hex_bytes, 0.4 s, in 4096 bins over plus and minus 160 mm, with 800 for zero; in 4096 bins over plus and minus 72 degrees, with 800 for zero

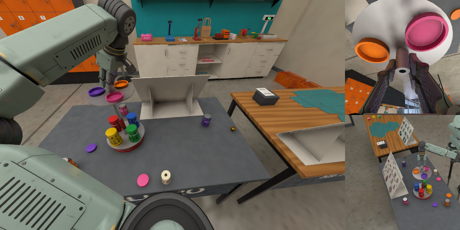R -261 224 435, -48 86 16, -31 0 -95, 25. Base. Camera 1354, 0 68 74, 100 0 0

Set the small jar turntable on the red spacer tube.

81C836917807802809FFF800800800
